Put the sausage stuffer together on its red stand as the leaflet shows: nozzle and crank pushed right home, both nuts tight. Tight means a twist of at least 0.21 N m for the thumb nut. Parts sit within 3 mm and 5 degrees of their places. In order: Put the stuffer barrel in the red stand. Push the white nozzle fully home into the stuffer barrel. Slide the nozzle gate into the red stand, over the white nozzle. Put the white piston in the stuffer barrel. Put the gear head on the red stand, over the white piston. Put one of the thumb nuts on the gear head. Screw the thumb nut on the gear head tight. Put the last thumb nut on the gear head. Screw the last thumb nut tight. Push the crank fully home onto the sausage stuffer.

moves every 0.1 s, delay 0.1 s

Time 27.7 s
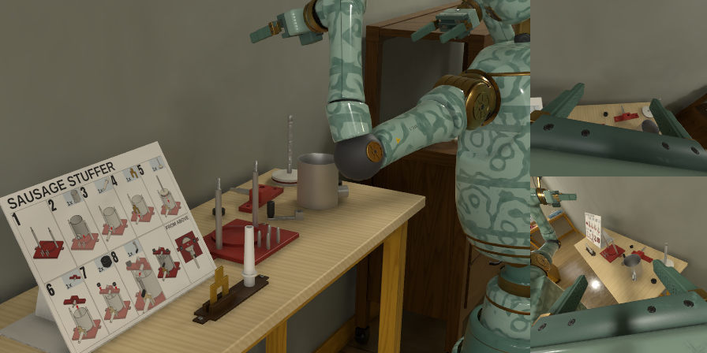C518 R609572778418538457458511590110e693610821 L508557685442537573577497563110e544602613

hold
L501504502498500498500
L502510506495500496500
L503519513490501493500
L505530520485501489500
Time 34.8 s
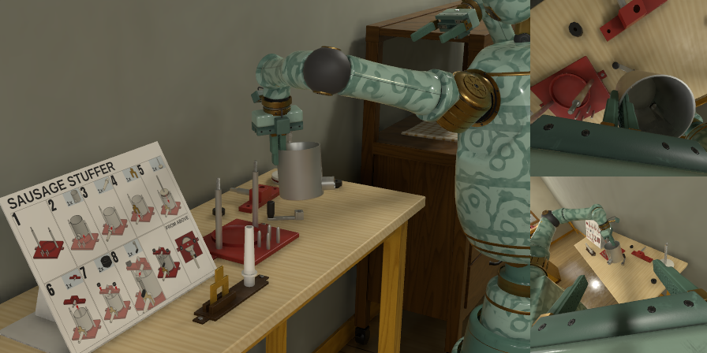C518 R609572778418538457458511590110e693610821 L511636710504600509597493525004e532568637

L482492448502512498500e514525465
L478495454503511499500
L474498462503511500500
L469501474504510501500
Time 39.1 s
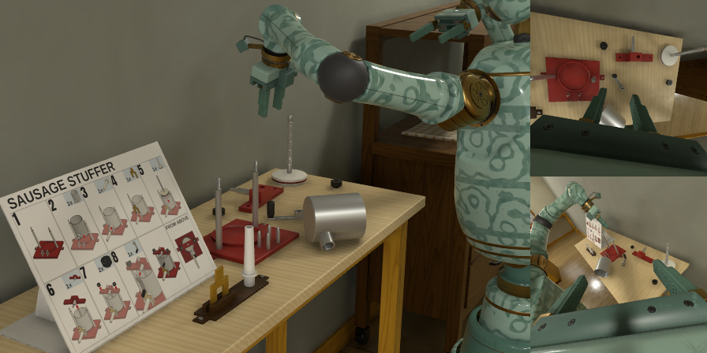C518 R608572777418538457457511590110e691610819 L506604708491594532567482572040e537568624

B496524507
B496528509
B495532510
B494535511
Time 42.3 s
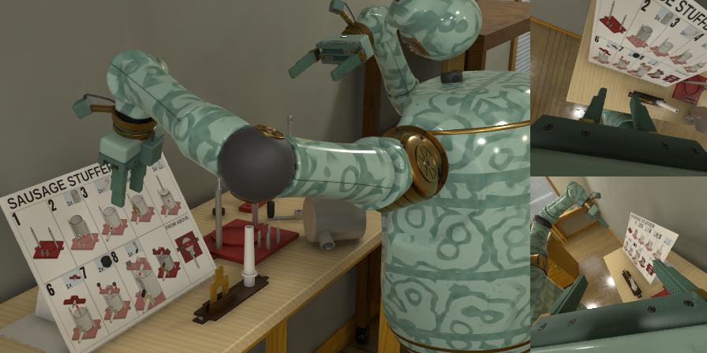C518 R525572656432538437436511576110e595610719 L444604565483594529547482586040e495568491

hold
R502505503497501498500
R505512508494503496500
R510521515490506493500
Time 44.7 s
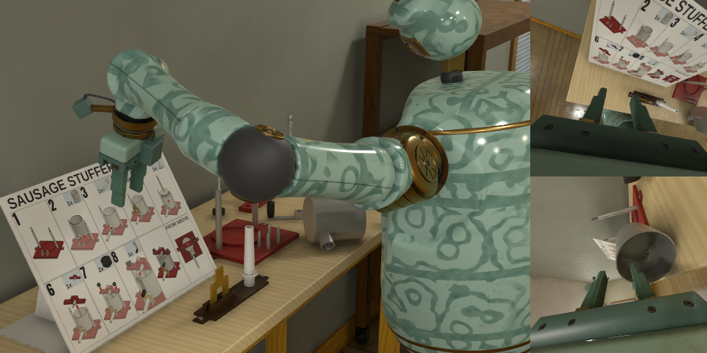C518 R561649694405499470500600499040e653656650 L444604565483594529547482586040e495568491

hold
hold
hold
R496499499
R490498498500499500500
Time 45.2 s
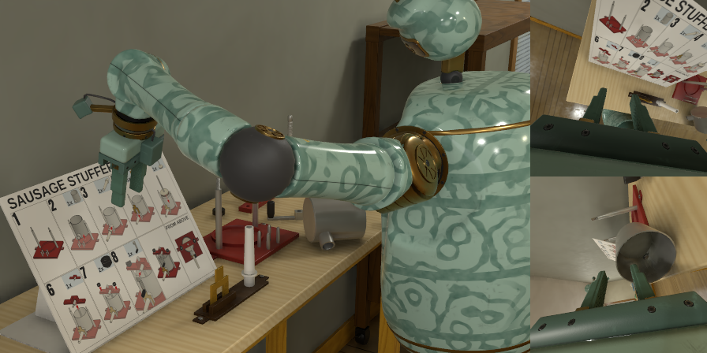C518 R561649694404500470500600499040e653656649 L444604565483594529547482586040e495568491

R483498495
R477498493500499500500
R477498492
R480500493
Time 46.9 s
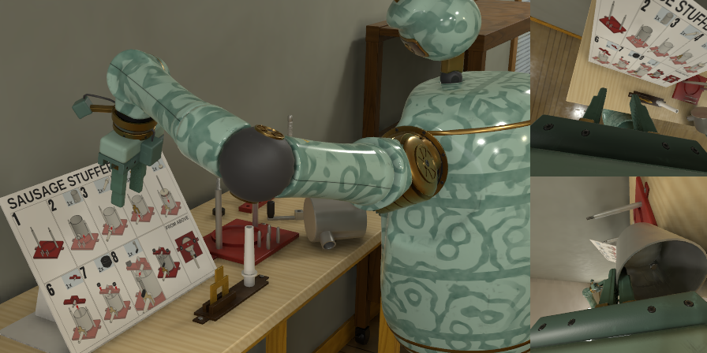C518 R547648690405501469501600499004e645660653 L444605565484594529547482586040e495568491

R500479499500500503500
R501484499
R501490500e496502498
hold
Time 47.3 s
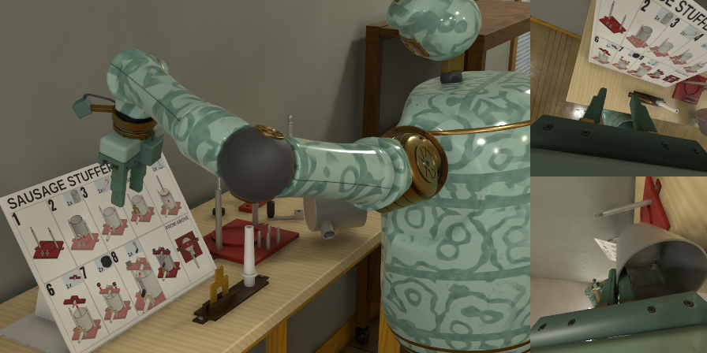C518 R547641690405500469501600500004e645659654 L444604565483594529547482586040e495568491

R500497499
R500498499499500502500
hold
R498497500500500501500
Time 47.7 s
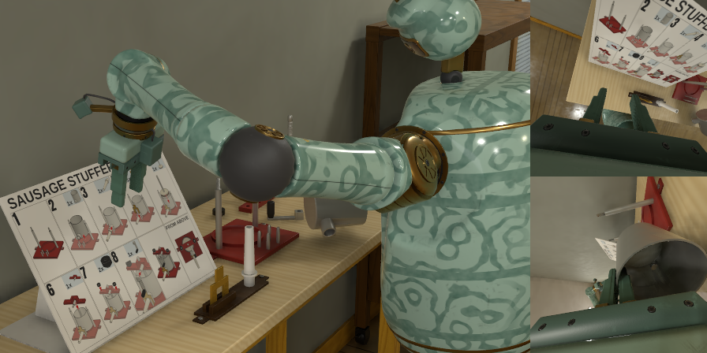C518 R547641690405500469500600499004e645660654 L444605565484594529547482586040e495568491

R496496500501500499500
R491494499501500496500
R487492498502500494500
R483490495503499490500
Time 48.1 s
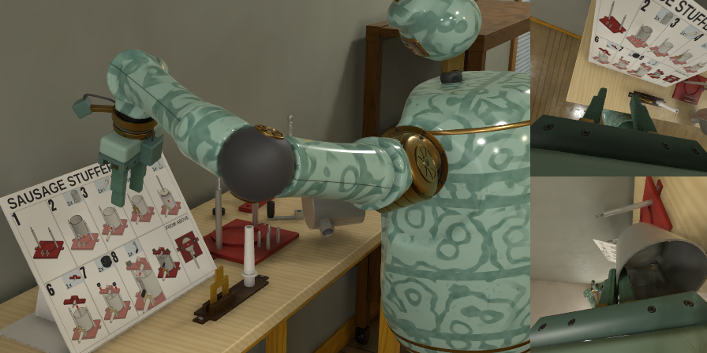C518 R544640690405505469505600501004e644660657 L444605565483594529547482586040e495568491

R479487493504499487500
R478484490504499485500
R479483487505498484500
R481483485506498484500e470481552
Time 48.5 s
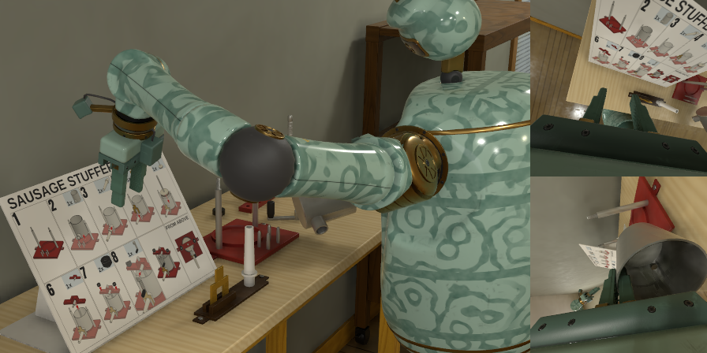C518 R535635688409527468527596506004e640657673 L444605565483594529547482586040e495568491

R483484484506498484500e463477550
R484484482505497484500e457471549
R484486482505497484500e452467544
R484487483506497484500e447465536
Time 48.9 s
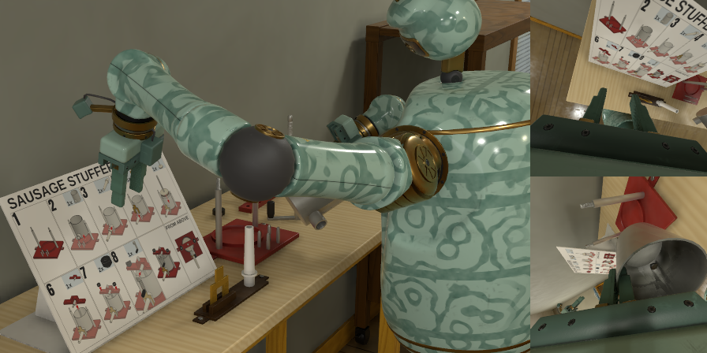C518 R527629681422554468552584515004e625647697 L444605565483594529547482586040e495568491

R484488483506497484500e444464527
R482489483506496484500e442463519
R480491484507495484500e442463511
R477494487507496484500
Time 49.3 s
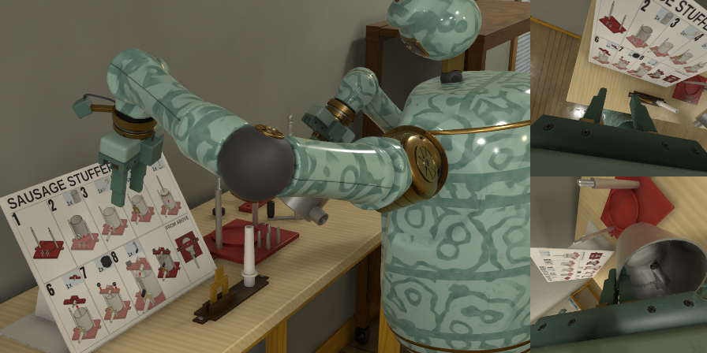C518 R519626673442576471572564526004e602631711 L444605565483594529547482586040e495568491

R473497490507496484500e448460499
R470501494506496484500e453460495
R467505498506496485500e456464489
R465508503506496486500
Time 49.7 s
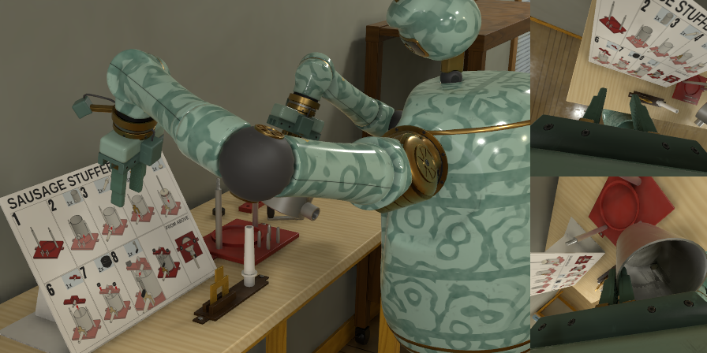C518 R507626669467592476584539536004e579614712 L444605565483594529547482586040e495568491

R465510506506496488500
R466510508505497490500e466471480
R468510510504498491500
R471509511504498492500
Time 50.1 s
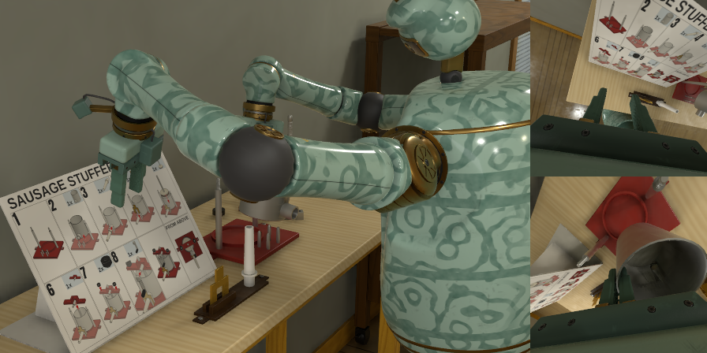C518 R491632672488598483588519544004e563602705 L444605565483594529547482586040e495567491

R474509510504498493500
R478508509503499495500
R482506507502499496500
R488503506501499497500
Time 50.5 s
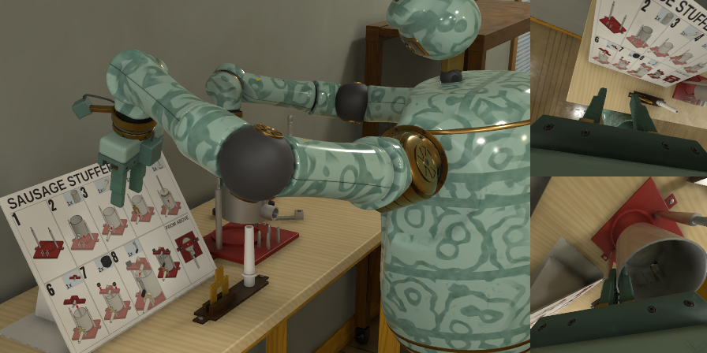C518 R479637677499599487588507546004e551595694 L444605565484594529547482586040e495567491

R493501504501500498500
R496500502
R499498500501500499500
hold
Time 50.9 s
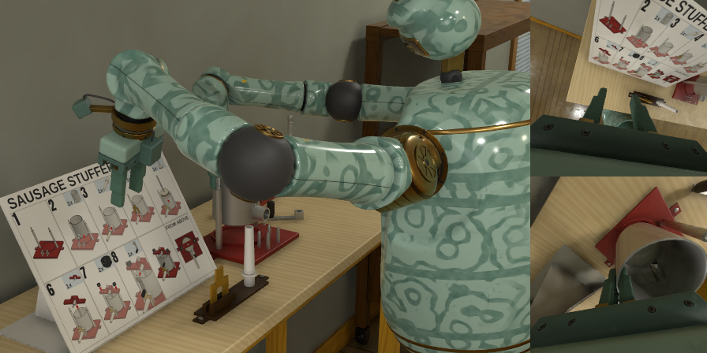C518 R475639679501599488588505547004e547593688 L444605565484594529547482586040e495567491

R502497499501500498500
hold
R502497500501500498500
hold
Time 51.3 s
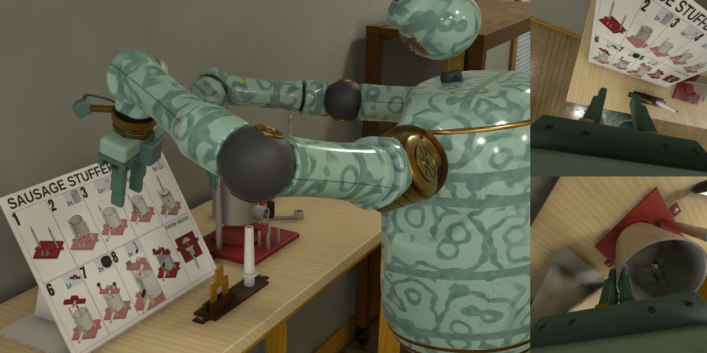C518 R475639679502599489588503547004e546593687 L444605565484594529547482586040e495567491

hold
R502498499501500498500
R503499498502500497500
R503500498502500497500
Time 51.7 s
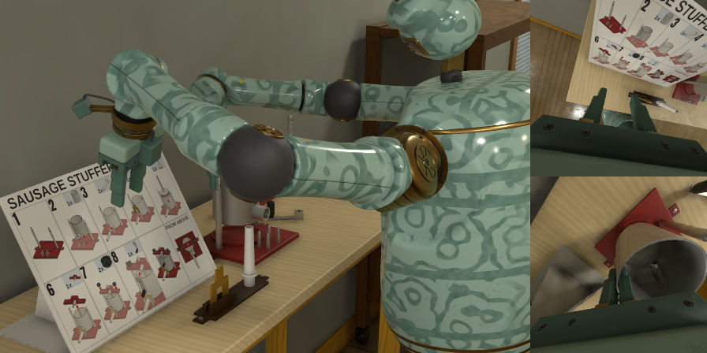C518 R475639679503599489588502547004e546592686 L444605565484594529547482586040e495567491

R503501499
R503502500
R502502500
R502503500
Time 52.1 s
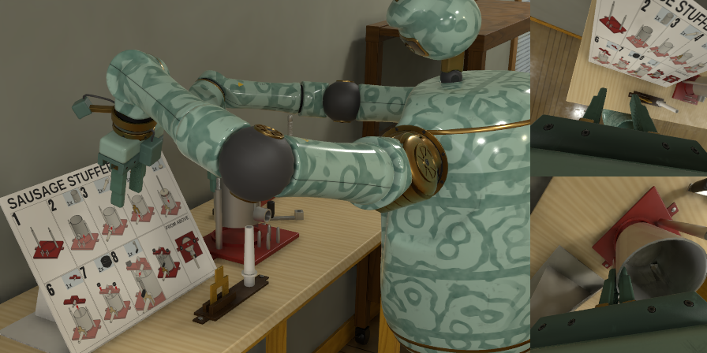C518 R476641679505599490588500547004e545593686 L444605565484594529547482586040e495567491

R502503499
R502502500
R501502500
R501502500
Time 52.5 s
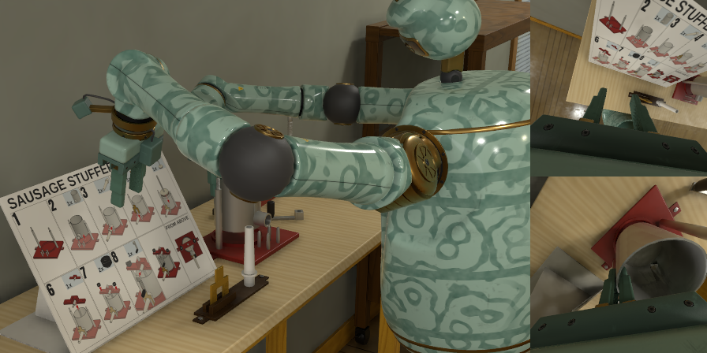C518 R476643679505599490588500547004e546594686 L444605565484594529547482586040e495567491

R502502499501501498500
R502502499
R502502500501500499500
R502502500
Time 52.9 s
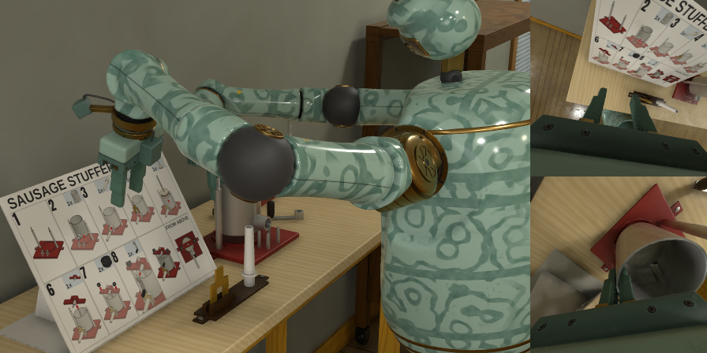C518 R476646679506599490589499546004e545595685 L444605565484594529547482586040e495567491

R502503500
R502503500
R502502499
R502502499
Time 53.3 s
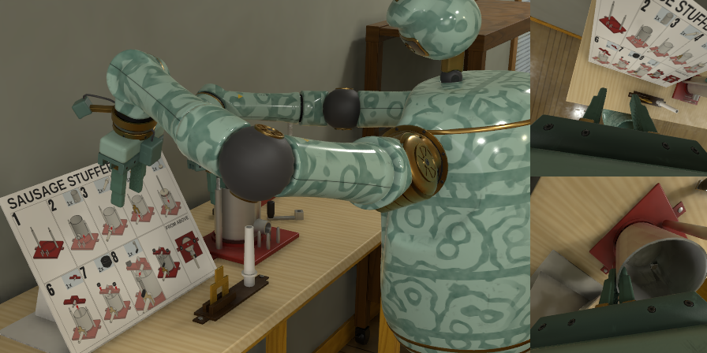C518 R476648679505599491589500546004e546597685 L444605565484594529547482586040e495567491

R502502500
R502502500
R502502500
R502501500
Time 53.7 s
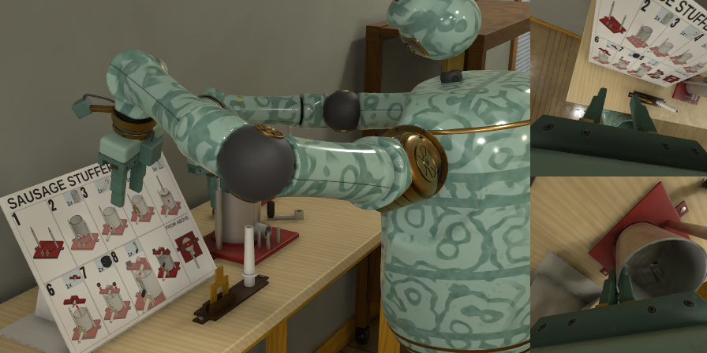C518 R476651679505599491589500546004e546598685 L444605565484594529547482586040e495567491

hold
hold
R501501499500500500518
hold
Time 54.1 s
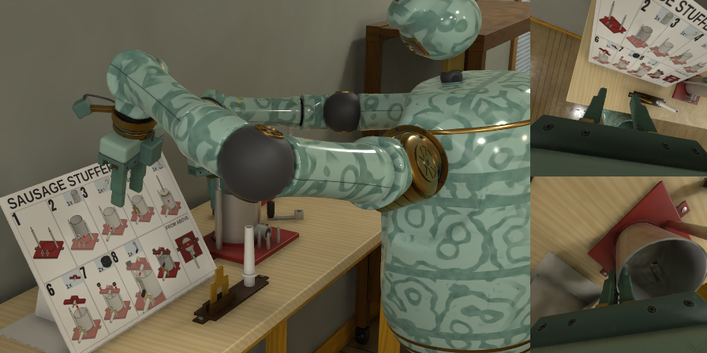C518 R476651679505599491589500546004e546599685 L444605565484594529547482586040e495567491

hold
hold
R501496501
R501491501
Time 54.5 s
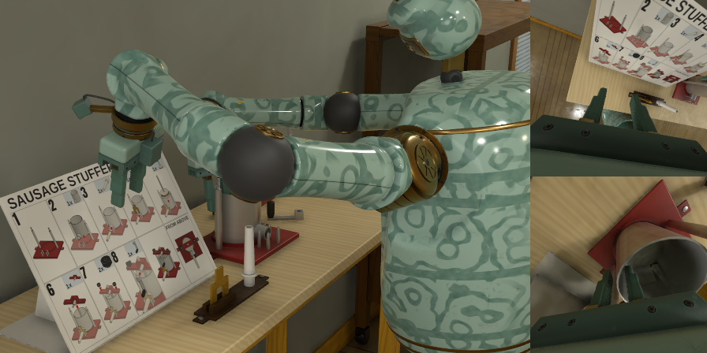C518 R476652679505599491589500546022e546599685 L444605564484594529547482586040e495567491

R500484501
R499476502
R496469503501499502500
R493465503502498507500
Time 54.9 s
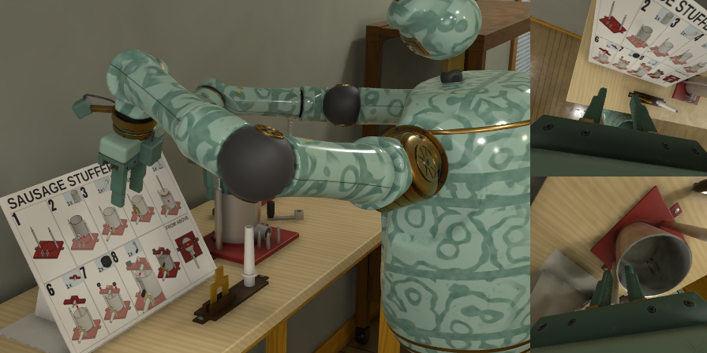C518 R475643679505599491589500547022e545595685 L444605565484594529547482586040e495567491

R489466502504497513500
R484472502506495518500
R484479502506495519540
R488488501505497515540
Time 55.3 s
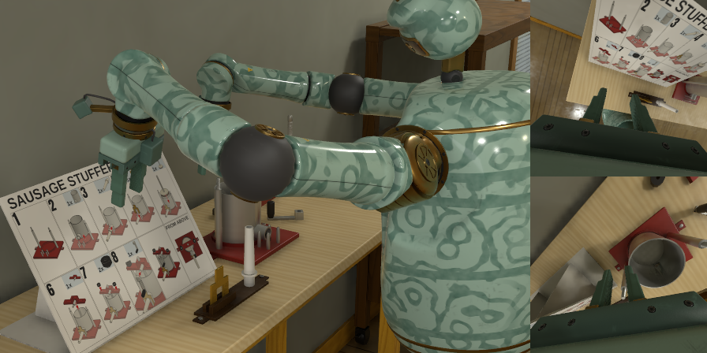C518 R471631681488599497585512551022e548590690 L444605565484594529547482586040e495567491

R494495501503498509540
R498498501501499504511
hold
hold
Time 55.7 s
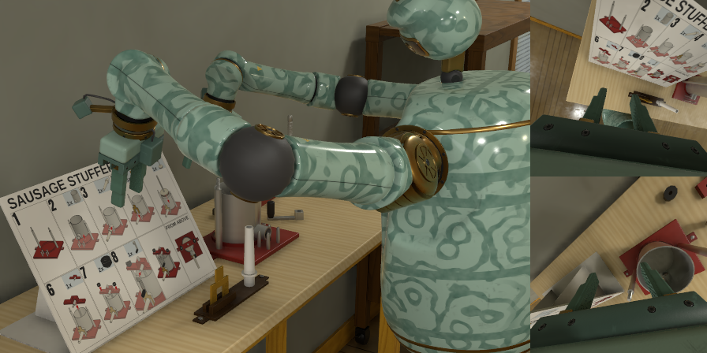C518 R467628681473596502581522555071e552592695 L444605565484594529547482586040e495567491

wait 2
B500498499
B501492498
B503484495
R501500502 B504476492
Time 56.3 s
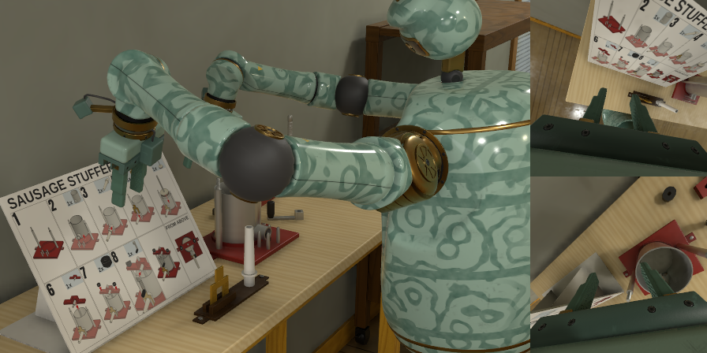C518 R468628682473596502581521555071e552592696 L444605566484594529547482586040e495567492

B505468490
B506461488
B507455486
B508448484
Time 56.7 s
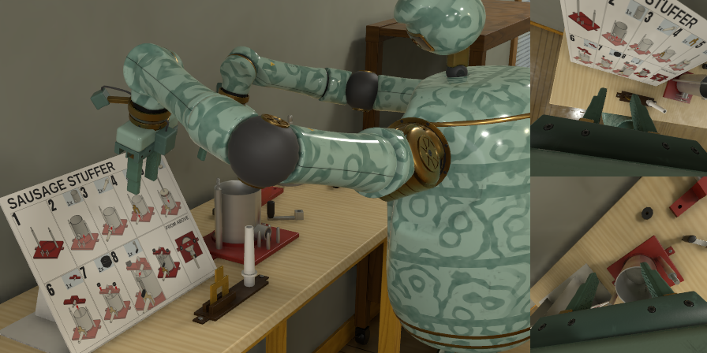C518 R475628696473596503582521553071e561592710 L449605580484594529549482585040e498568508

B508442482
B509439481
B510435480
B510434479
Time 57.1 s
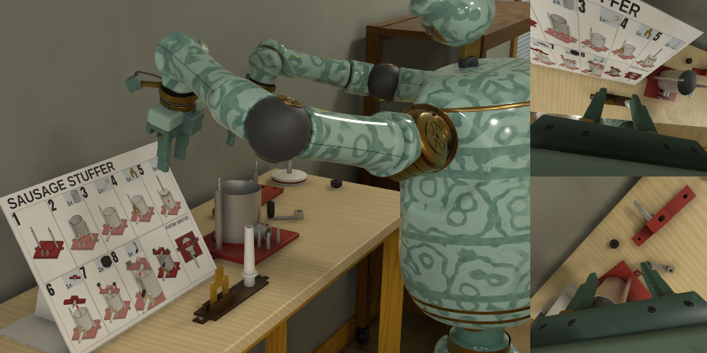C518 R490628724473596504585521548071e578592734 L458605610486594530554482582040e504567536

B509432479
B509432479
B510432479
B510433479
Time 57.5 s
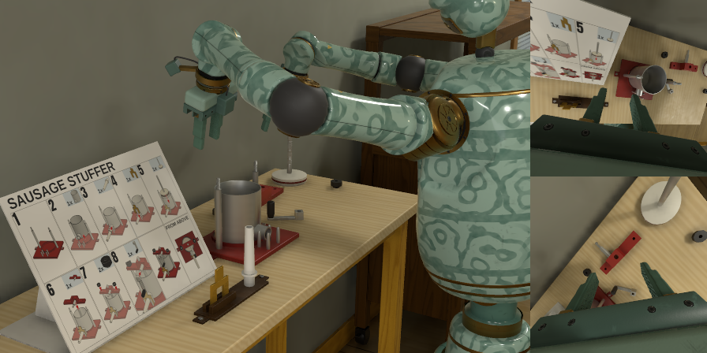C518 R515628762474596506588522542071e600592762 L475605650488594531559482578040e514567569

B509436480
B509441481
B508446483
B507450485
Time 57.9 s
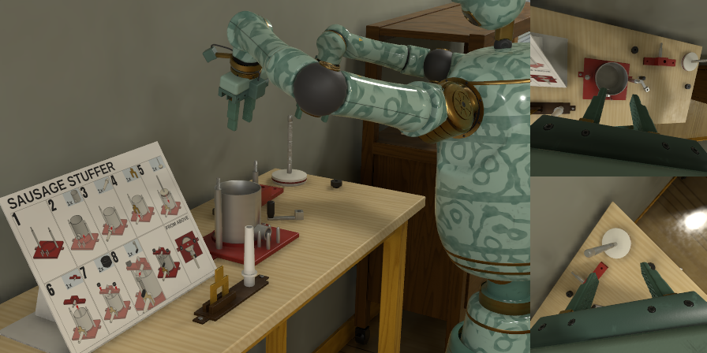C518 R538628793474596507591522537071e623592788 L491604684490594531564482575040e525567600

B506457487
B506464488
B505472491
B503479494
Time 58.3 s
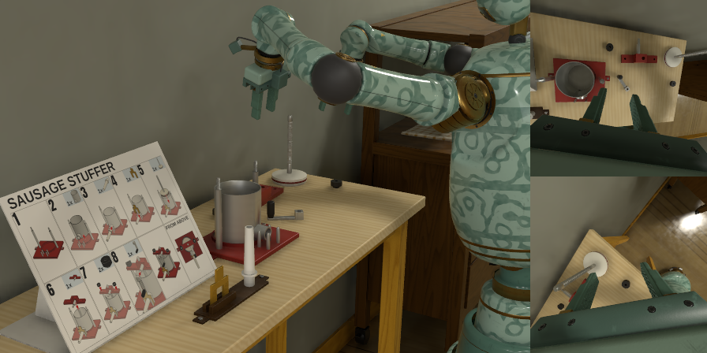C518 R555628813474596508592522533071e640592804 L504604706491594532567482572040e534567621

B502487496
hold
hold
hold
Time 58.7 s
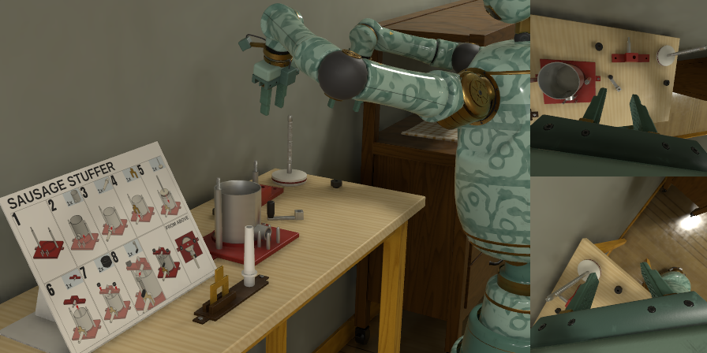C518 R561628819474596509592522532071e645592809 L508604713492594532568482571040e537567628

hold
hold
L500501495496501501500
L498505488491504502500
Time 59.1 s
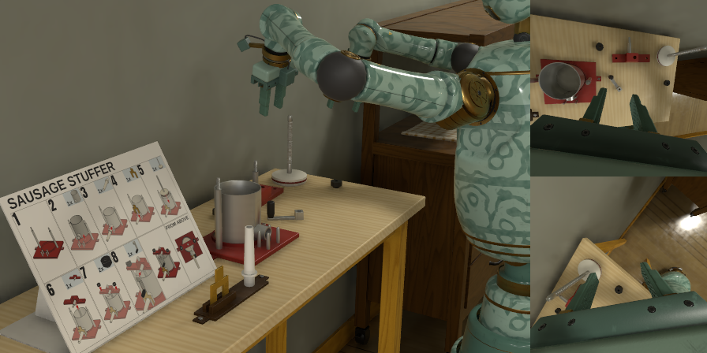C518 R560628819475596509592521532071e645592809 L507604712492594532568482571040e537567628

L497509477483508503500
L497512467477511503500
L497514457474515502500
L497516449472519501509
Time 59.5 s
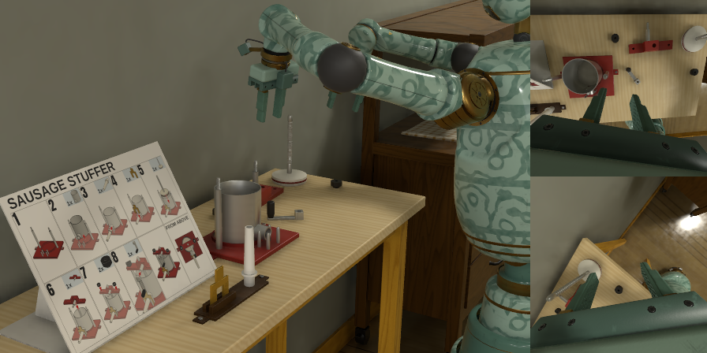C518 R560628819475596509592521532071e645592809 L505608703489599510576501565040e537563629

L498518444472523499500
L499519442474524496500
L500521441476525495500
L499523442478526495500
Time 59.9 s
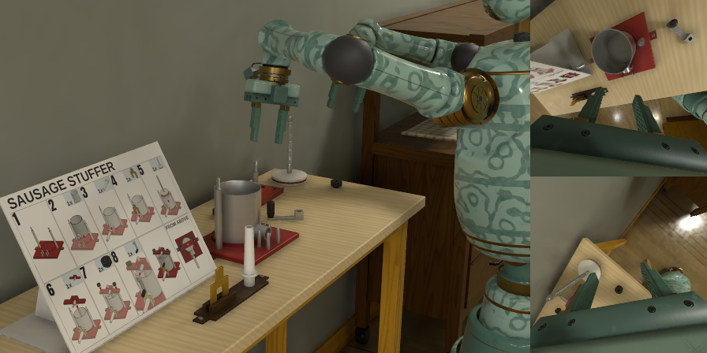C518 R560628819475596509592521532071e645592809 L503616679487596475592521532049e540560627

L499527442479527494500
L498528444480526493500
L498531447481526493500
L497532452483525494500
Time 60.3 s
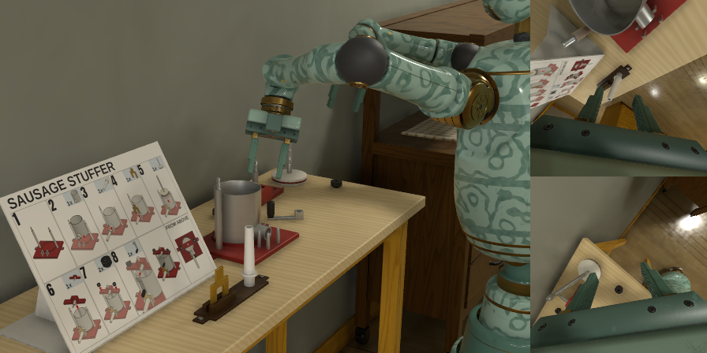C518 R560628819475596509592521532071e645592809 L501627654480586453598516488049e546559620

L497531459486523495500
L497527467488519496500
L499519479492513498500
L500512488495508499500
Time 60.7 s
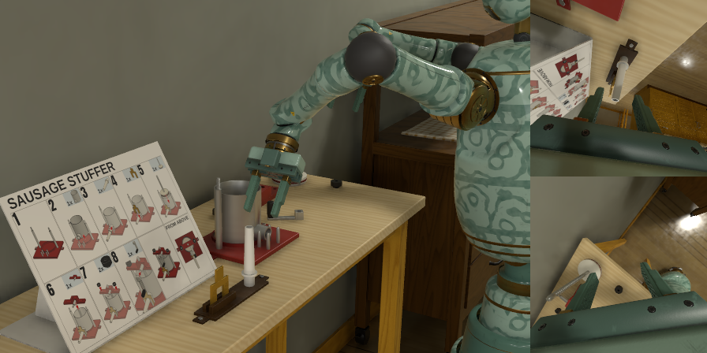C518 R560628819475596509592521532071e645592809 L499639638470577444590504457049e548557618

L500505495498504499500e500503498
hold
hold
hold
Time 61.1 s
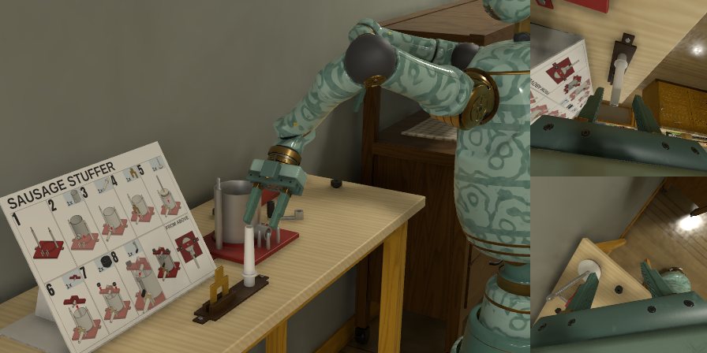C518 R560628819475596509592521532071e645592809 L499644633465574443585500448049e548558617

L499503498
L496506495
L493511490
L491516487500500501500
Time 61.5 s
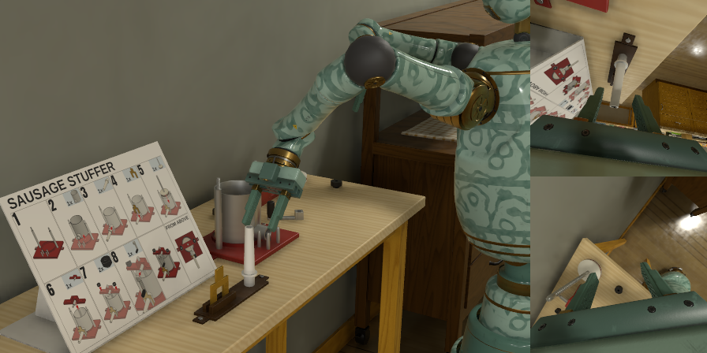C518 R560628819475596509592521532071e645592809 L498645632465574443585500448049e548559617

L491520484
L491521483
L491519485
L493515488
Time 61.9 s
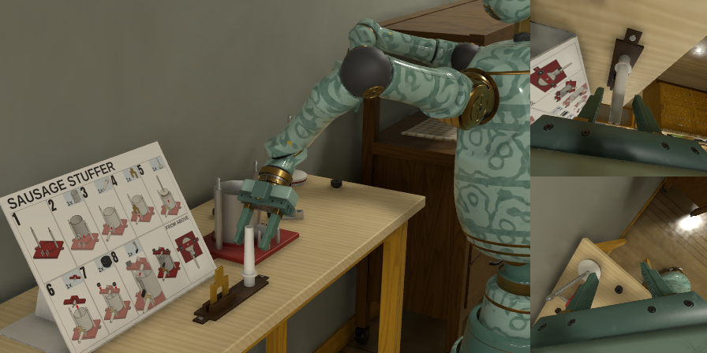C518 R560628819475596509592521532071e645592809 L494652626465574443585500448049e546564616

L496510491
L498505495
L499501498
hold
